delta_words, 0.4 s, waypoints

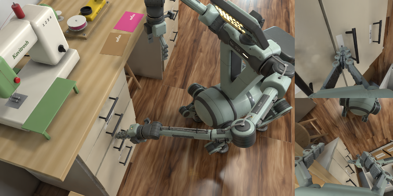R -10 727 800, 0 100 0, 45 0 -90, 116. L -216 1043 553, -75 61 25, 58 79 -19, 0. Camera 1577, -6 80 60, 100 8 0

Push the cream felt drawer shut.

R right 0 L left 4 away 1 tipaway 0 open 1
